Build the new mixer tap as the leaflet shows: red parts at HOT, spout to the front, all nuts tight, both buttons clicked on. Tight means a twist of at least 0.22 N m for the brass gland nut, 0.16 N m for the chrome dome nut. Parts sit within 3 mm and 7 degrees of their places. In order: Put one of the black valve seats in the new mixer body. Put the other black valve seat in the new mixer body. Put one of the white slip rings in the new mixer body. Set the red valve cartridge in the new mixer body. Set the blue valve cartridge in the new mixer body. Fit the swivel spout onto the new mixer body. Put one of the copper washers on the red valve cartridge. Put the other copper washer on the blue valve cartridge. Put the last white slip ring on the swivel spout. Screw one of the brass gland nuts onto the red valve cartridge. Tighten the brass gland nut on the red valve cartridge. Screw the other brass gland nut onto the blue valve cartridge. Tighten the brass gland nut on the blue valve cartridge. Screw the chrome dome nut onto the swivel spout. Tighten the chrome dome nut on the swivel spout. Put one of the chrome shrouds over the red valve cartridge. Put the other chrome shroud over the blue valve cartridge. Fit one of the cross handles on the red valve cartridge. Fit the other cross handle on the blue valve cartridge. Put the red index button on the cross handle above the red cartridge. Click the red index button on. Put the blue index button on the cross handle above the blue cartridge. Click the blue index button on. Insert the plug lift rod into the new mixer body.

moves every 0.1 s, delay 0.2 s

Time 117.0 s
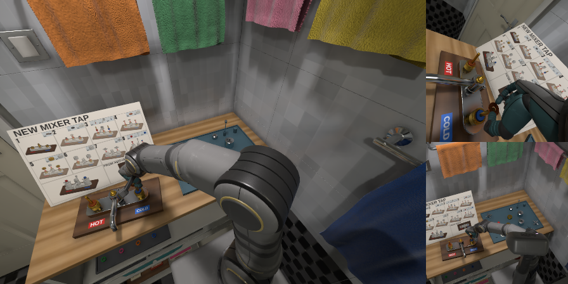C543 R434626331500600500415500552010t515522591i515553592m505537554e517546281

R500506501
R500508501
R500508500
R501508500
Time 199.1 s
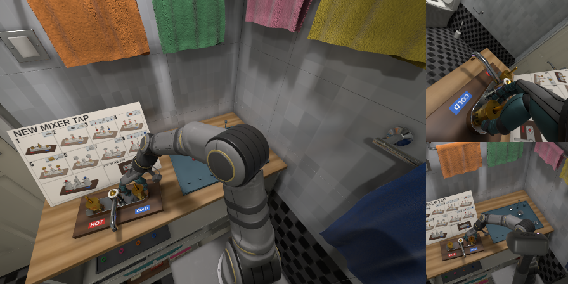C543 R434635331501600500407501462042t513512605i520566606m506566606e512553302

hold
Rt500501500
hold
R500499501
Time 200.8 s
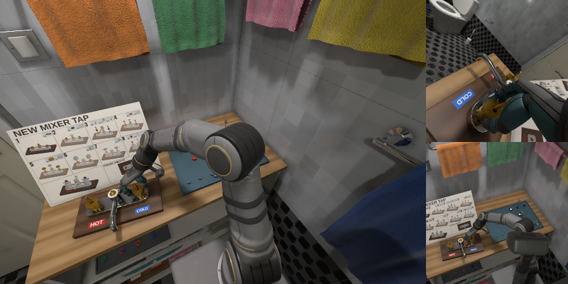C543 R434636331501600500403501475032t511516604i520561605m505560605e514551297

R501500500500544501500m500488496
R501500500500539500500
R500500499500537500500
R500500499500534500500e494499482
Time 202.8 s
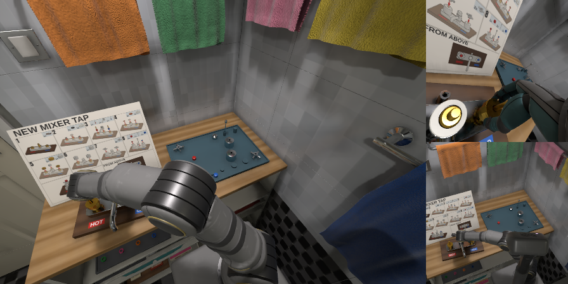C543 R434635331499600500548500588032t512517605i520561606m505561606e491555282

R499499500500473499500t500499500i500501500m500501500
R499499501500455500500t500499500i500501500m500501500
R500500501500440500500t500498500i500502500m500502500
R501500500500435500500t500498500i500502500m500502500
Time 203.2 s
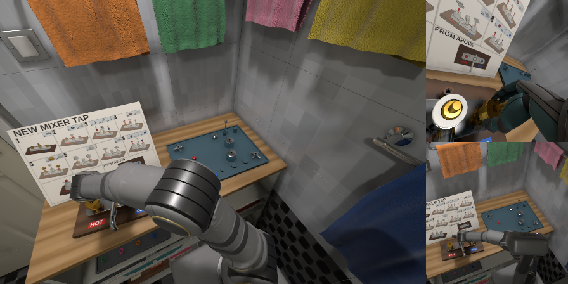C543 R434635331499600500528500596036t512515605i520564606m504563606e496553281

R501499500500435500500t500496499i500504499m500504499
R501499499500438500500t500498499i500502499m501502499
R501499500500446501500t501499500
R501499501501454501500t501501500
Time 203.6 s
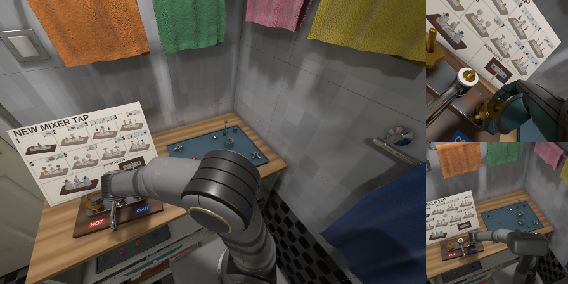C543 R434636331501600499458501591042t512512604i520566605m505566605e509548281

R500499502501462501500i500499500
R500499502501465501500
R500499502501465500500m500499500e506500513
R500499502501464500500
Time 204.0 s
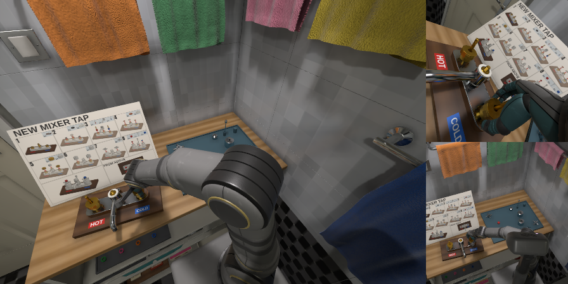C543 R434636331501600499421501562041t513512604i520566605m505566605e513547282

R500499502500463500500
R500499501500460501500e503505526
R499499501499452501500
R499498501500443501500
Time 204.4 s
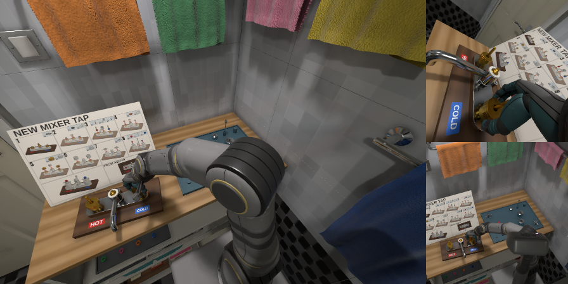C543 R434636331502600500404502526041t513512604i520566605m505566605e514548288

R500498501500436501500
R500499501500433501500
R501500501499433501500
R501500502499438500500
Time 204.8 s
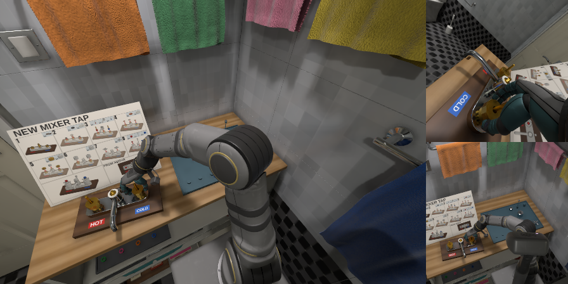C543 R434635331501600500408501462041t513512604i520566605m505566605e513553302

R502500502499456500500
R502500501500476500500
hold
hold
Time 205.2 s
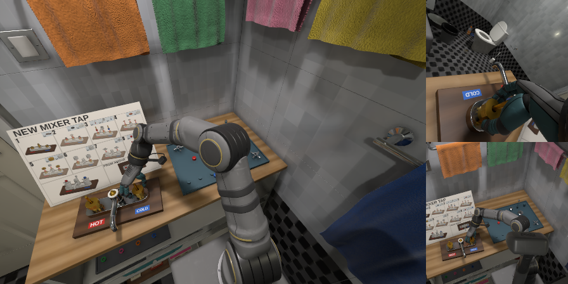C543 R434635331500600500442500419041t513512604i520566605m505566605e508561314

R500500500
hold
Rt500505500i500495500m500495500
R500500500500502500500
R501499500500511500500t500505500i500495500m500495500
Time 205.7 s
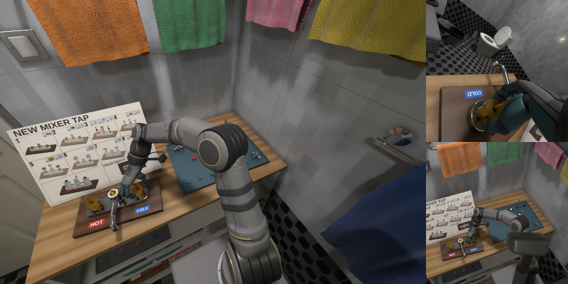C543 R434635331500600500443500418039t513513604i520565605m505565605e508561314

R501499501500524500500t500501500i499500500m500499500
R501499501500541500500t500511498i499496499m500496498
R501500501500555500500t502520495i499492498m500491497
R501500501500565500500t502525493i499488497m499488496
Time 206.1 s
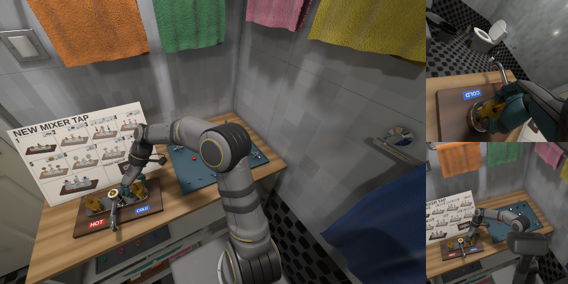C543 R434635331500600500432500427036t513514605i520562605m505563606e509560312

R501500501500569500500
R501500501500565500500i498488497m499487496
R501500501500556500500
R501500501500547500500t503524493
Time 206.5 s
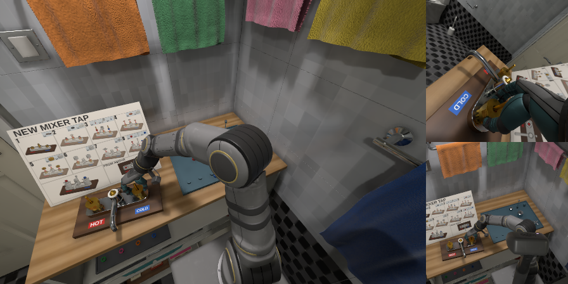C543 R434636331501600500401501487032t512517604i520561605m505562605e514551299

R501500501500541501500
R501500501500538501500
R501500500500535501500
R500500500500534500500e493499485
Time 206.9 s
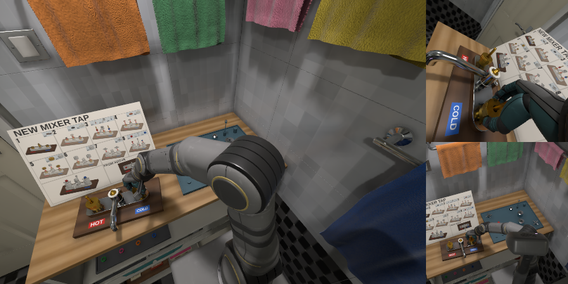C543 R434636331501600499408501540032t513517604i520562605m505562605e515548287

R500500500500533500500
R501500500500539499500
R501500501501549499500
R501500501501558499500
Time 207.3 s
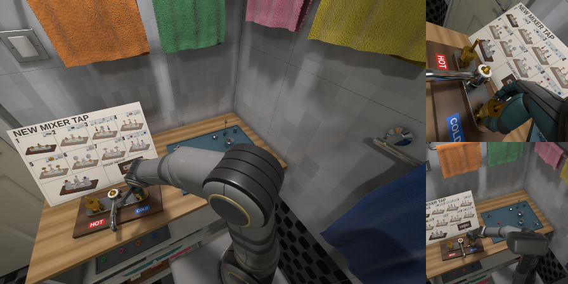C543 R434636331499600498433501575032t512518604i520562605m504562605e512547282

R501500501502565499500
R501500501501569499500
R501500501501571498500
R501500501500562498500e453523502
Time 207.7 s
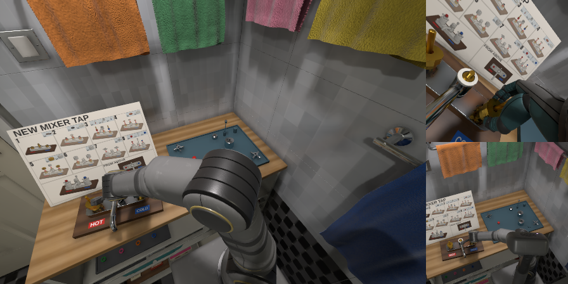C543 R434636331499600499484501599032t513517604i520562605m505562605e507549281

R501500500500541499500
hold
hold
R501500500500502500500
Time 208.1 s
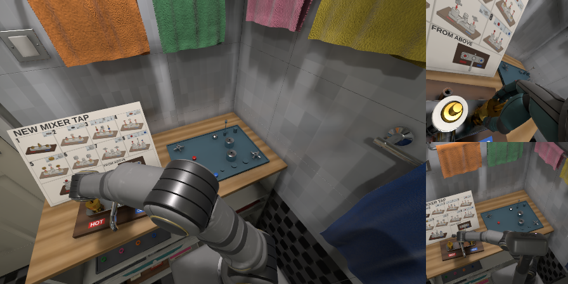C543 R434636331499600500547500588032t513517604i520562605m505562605e492555282

hold
hold
R501500500500496500500t501519495i499490498m500490497
R501500500500490500500t500507499i500496500m500496499
